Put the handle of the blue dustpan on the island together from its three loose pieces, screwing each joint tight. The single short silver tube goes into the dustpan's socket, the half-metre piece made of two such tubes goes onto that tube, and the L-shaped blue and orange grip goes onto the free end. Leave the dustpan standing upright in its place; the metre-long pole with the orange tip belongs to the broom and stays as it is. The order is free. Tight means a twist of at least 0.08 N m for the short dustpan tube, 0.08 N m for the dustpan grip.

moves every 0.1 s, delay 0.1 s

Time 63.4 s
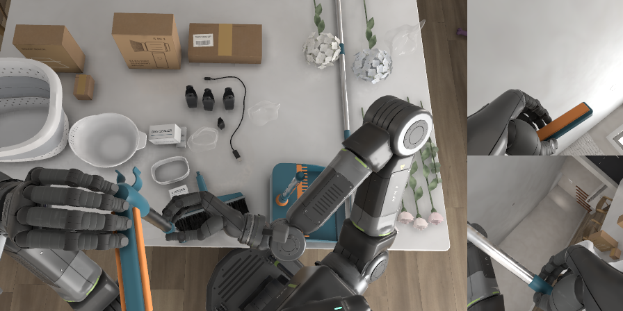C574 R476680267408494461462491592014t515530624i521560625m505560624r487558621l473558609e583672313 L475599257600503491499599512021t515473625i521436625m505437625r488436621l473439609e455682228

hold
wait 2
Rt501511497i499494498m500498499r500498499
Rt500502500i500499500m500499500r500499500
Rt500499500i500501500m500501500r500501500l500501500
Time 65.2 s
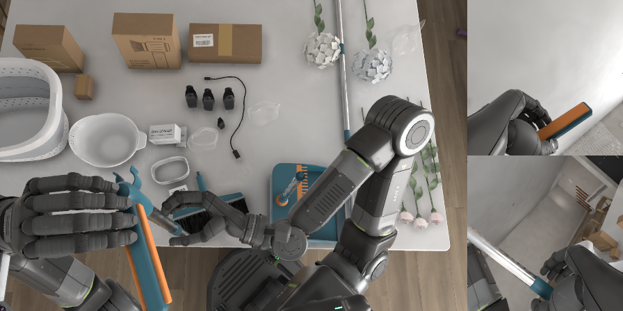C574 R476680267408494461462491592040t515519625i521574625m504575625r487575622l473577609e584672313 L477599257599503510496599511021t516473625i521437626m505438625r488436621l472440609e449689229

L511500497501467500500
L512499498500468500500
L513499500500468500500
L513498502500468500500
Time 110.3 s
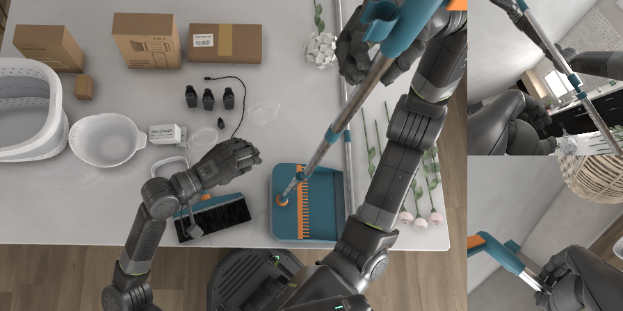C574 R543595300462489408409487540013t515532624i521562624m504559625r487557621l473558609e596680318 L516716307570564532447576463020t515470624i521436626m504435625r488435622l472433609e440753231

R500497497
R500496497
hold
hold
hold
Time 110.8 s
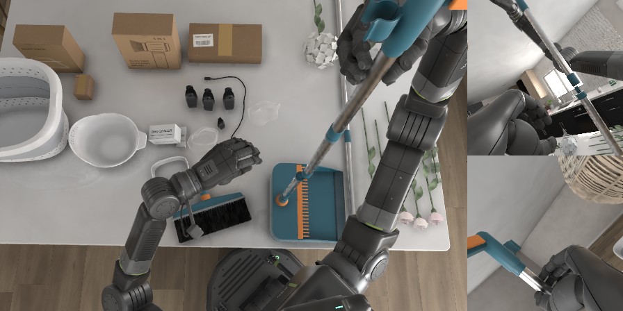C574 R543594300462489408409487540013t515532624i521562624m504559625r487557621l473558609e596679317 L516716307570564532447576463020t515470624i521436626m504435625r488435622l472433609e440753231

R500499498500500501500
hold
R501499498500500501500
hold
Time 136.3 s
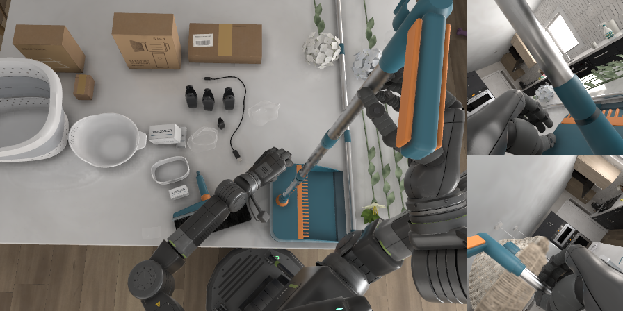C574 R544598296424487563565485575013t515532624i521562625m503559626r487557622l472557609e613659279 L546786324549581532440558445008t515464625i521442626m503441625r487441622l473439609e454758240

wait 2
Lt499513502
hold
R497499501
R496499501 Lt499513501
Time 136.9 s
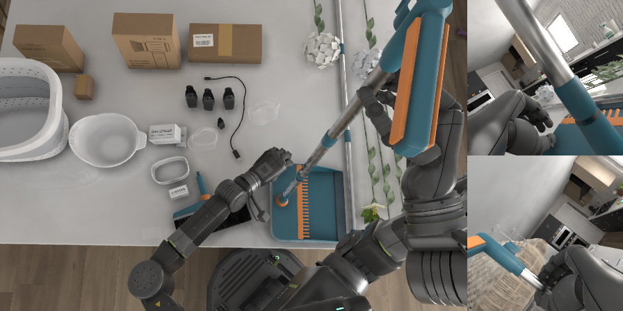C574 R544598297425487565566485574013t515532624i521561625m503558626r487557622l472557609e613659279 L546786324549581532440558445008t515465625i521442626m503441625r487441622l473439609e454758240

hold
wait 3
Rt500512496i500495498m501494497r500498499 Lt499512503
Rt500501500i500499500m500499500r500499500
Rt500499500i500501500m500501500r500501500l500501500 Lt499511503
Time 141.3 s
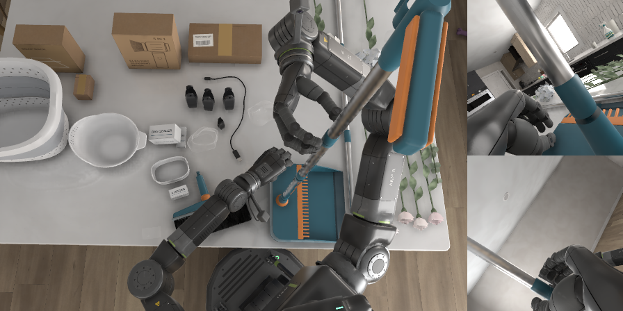C574 R541644300561483423421496439035t515522624i521572626m504572625r488573622l472575609e592697329 L546786324549581532440558445008t515464624i521442626m503441625r487441622l473439609e454758240

Rt500507499i500496499m500498500
R500499497t500502500i500498500m500499500
Rt500501500i500497500m500498500r500497500l500498500
Rt500503500i500496500m500495500r500494500l500495500
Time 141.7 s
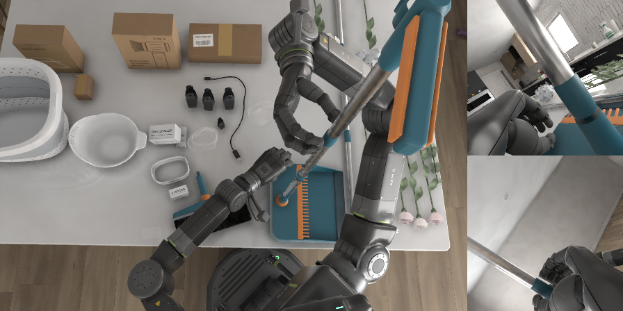C574 R541644299561483423421496439030t515525624i521569626m504571625r488571622l473573609e592697329 L546787324549581532440558445008t515465624i521442626m503441625r487441622l473439609e454758240

Ri500494500 Lt496511502
Rt500504500i500495500m500495500r500494500l500495500
Rt500503500i500495500m500495500r500494500l500495500 Lt496510503
Rt500503500i500494500m500495500r500494500l500495500
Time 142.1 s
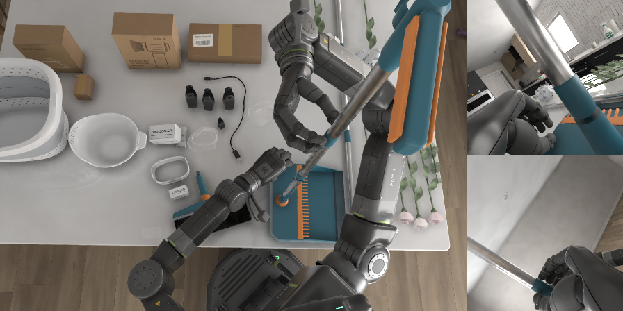C574 R541644299561483423421496439021t515529624i521563626m504565625r488564622l473568609e592697329 L546787324549581532440558445008t515465624i521442626m503441625r487441622l473439609e454758239

Rt500499500i500499500m500495500r500494500l500494500
Rm500495500r500499499l500494500
Rm500495500l500494500
Rt500502500i500498500m500499500r500498499l500495500
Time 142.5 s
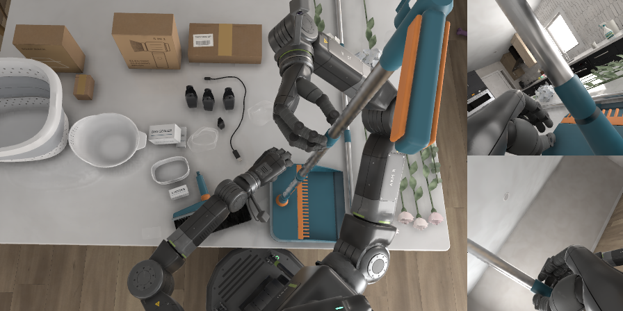C574 R541644299561483423421496439019t515527624i521562626m504560626r488560622l472560609e592697329 L546786324549581532440558445007t515464625i521442626m503441625r487441622l473439609e454758239

Rt501511497i500493498m500498498r500499500 Lt497511501
Rt502520494i500489496m500496497r500498500
Rt502526491i499486495m500493497r500497499
Rm500493497r500496498 Lt497511502
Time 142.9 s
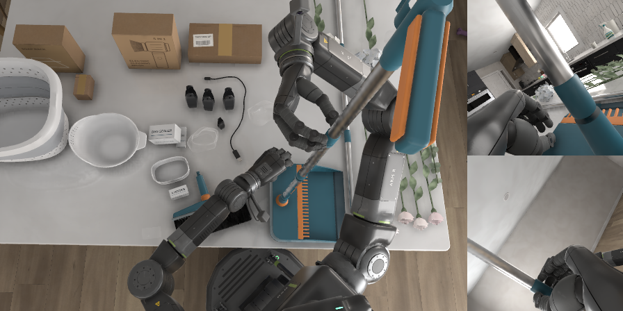C574 R541644299561483423421496439015t516530624i521560625m504560625r488560622l473556609e592697329 L546787324549581532440558445008t515464624i521442626m503441625r487441622l473439609e454758240

Ri499486495m500492497r500495498
Ri500485495l500499500
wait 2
Lt496511502
R501499498500502500500
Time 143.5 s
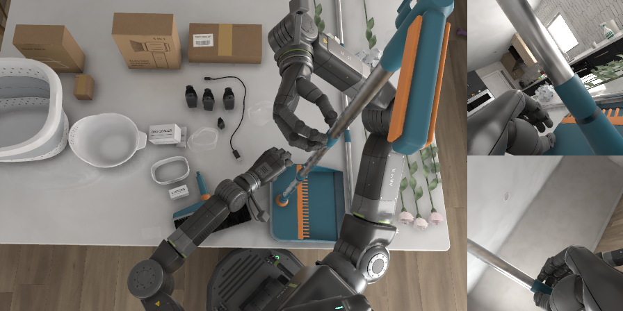C574 R541644299561483423421496439013t515531624i522559626m503559625r487559621l473555609e592697329 L546787324549581532440558445008t515464624i521442626m503441625r487441622l473439609e454758240

R502499499500507500500
R503499500501512500500
R503499500501516500500
R504499500500519500500
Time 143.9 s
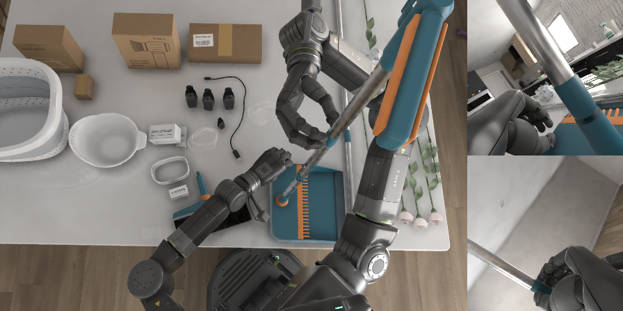C574 R541644300551483416414496449013t515531624i522559626m503559625r487559621l473555609e596698328 L546787324549581532440558445008t515464624i521442626m503441625r487441622l473439609e454758240

R504499500500520500500
R504499499500520500500
R504499499500520500500
R504499499500520500500
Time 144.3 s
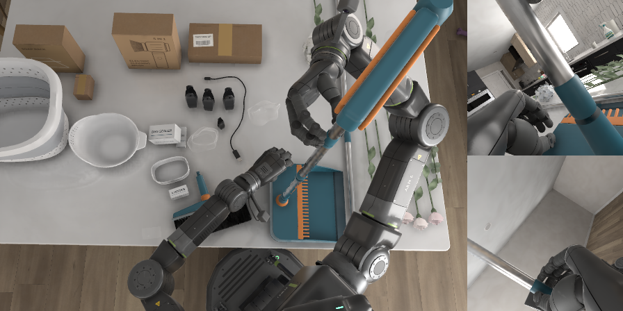C574 R542644300525482405403496476013t515531624i522559626m503559625r487559621l473555609e608702326 L546787324549581532440558445008t515464624i521442626m503441625r487441622l473439609e454758239

R504499499501520499500
R503499498501520499500
R503499498500520500500
R504499498500520500500
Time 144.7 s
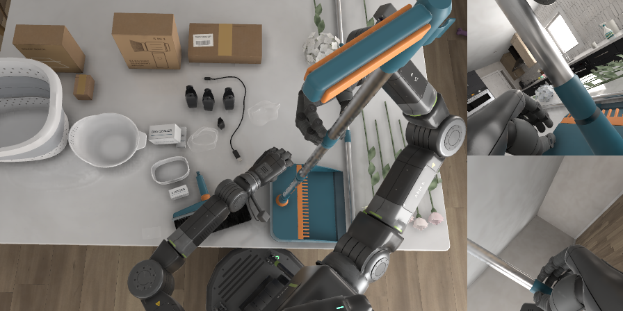C574 R542644300496483402400496505013t515531624i522559626m503559625r487559621l473555609e620706322 L546786324549581532440558445008t515464624i521442626m503441625r487441622l473439609e454758239

R504499498500520500500
R503499497500520500500
R502499497500520500500
R502499497500520499500
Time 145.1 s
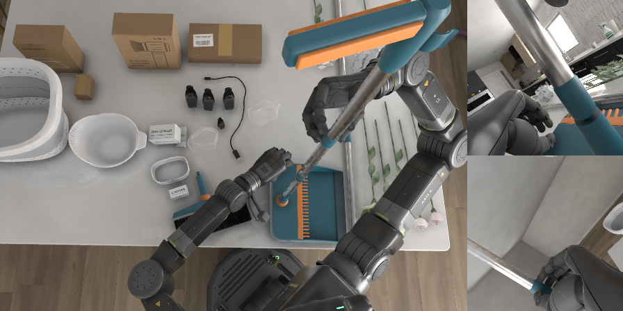C574 R543644300468483407406495534013t515531624i522559626m503559625r487559621l473555609e628713317 L546786324549581532440558445008t515464624i521442626m503441625r487441622l473439609e453758239

R502500497500520499500 Lt497510502
R502500496500520499500
R502499496500519499500
R501499496500519500500t500523491m501492496 Lt498510502
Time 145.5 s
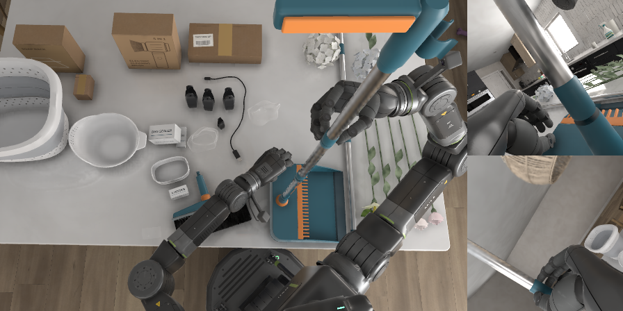C574 R544644300439483423422496562013t516531624i522559626m503559625r487559621l473555609e634720314 L546786324549581532440558445008t514464624i521442626m503441625r487441622l473439609e453758239

R501499496500520500500
R501499496500520499500
R501499496500520499500
R500500495500520500500
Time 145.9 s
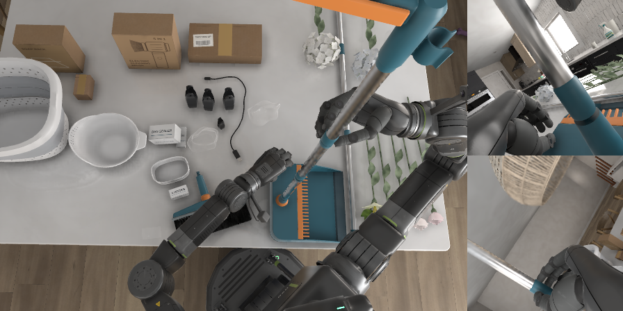C574 R544644300421483441440496580013t515531624i522559626m504559625r487559621l473555609e636722313 L546786324549581532440558445008t515464624i521442626m503441625r487441622l473439609e453758239

R499500495500519500500
R499499496500519499500
R499499496500520499500 Lt499510502
R499499495500520499500
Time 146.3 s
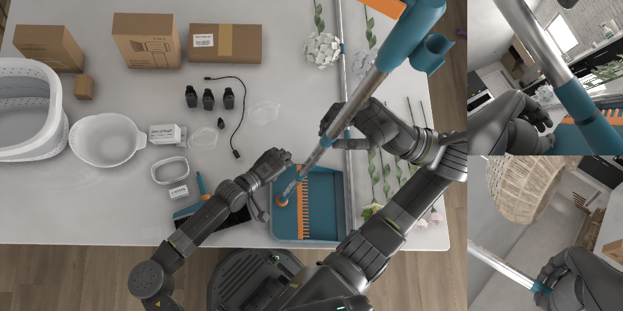C574 R544644299408483465466496594013t515531624i522559626m504559625r487559621l473555609e636720312 L546786324549581532440558445008t515464624i521442626m503441625r487441622l473439609e453758239

R498499495500520500500
R498499496500520500500e494477499
R498499496499520499500
R497499496499520499500
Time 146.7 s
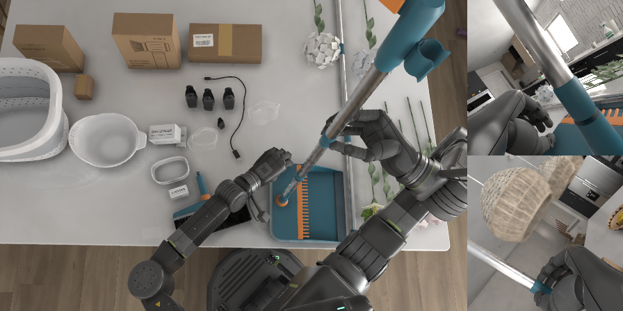C574 R545644298402482493494495600013t515531624i522559626m504559625r487559621l473555609e635711311 L546786324549581532440558445008t515464624i521442626m503441625r487441622l473439609e453758239

R497499495500520500500
R497499496500520500500 Lt499509502
R497499496500520499500t501523492i498486494r501495498
R497499496500520499500
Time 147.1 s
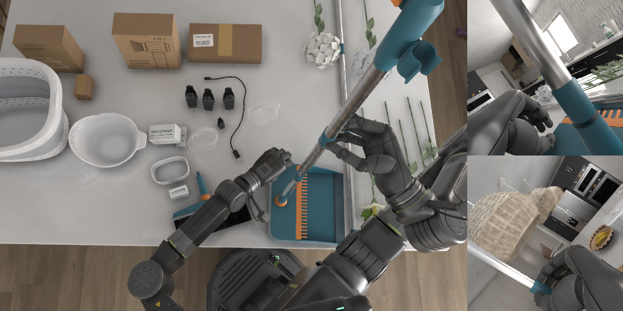C574 R545644298404482522523496597013t515531624i522559626m504559625r487559621l473555609e632697308 L546786324549581532440558445008t515464624i521442626m503441625r487441622l473439609e453758239

R496500496499520500500
R496500496499520500500
R495500497500520499500i500488495e492465470
R496500498500519499500e496468465
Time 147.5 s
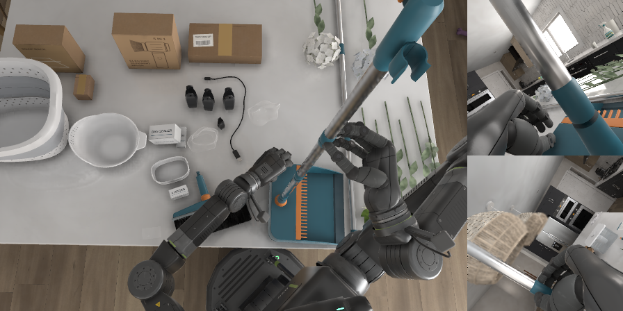C574 R544644297417482552554495584013t514530624i520558625m504558625r488558621l473555609e626678297 L546786324549581532440558445008t515464624i521442626m503441625r487441622l473439609e454758240

R497500498499516500500e497474467
R497500499499511500500
R498500500
hold
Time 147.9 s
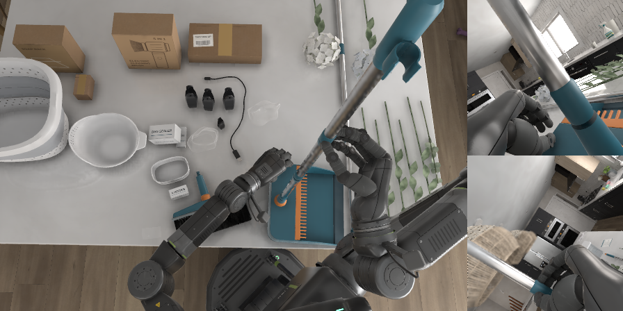C574 R544644297426482565567496574013t514530624i520558625m504558625r488558621l473555609e625670287 L546786323549581532440558445008t515464624i521442626m503441625r487441622l473439609e454758240

hold
Re502499496
hold
hold
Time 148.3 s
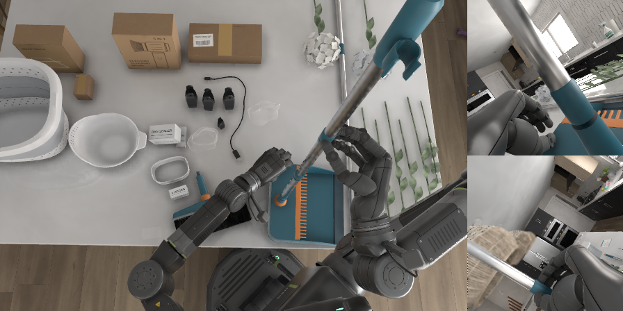C574 R544644297426482565567496574013t515530624i520558625m504558625r488558621l473555609e625670287 L546786324549581532440558445008t515464624i521442626m503441625r487441622l473439609e454758240

hold
Rt502523492i500489496m500494497
Rt501511497i500495498m500497499r500498499
Rt500499500i499500500m501500500r500501500
Ri500501500m500501500l500501500
R498499500t500499500i500502500m500502500r500502500l500502500
Rt500499500i500502500m500503500r500503500l500503500
Rt500498500i500504500m500504500r500504500l500504500
Rt500496500i500506500m500506500r500507500l499509500
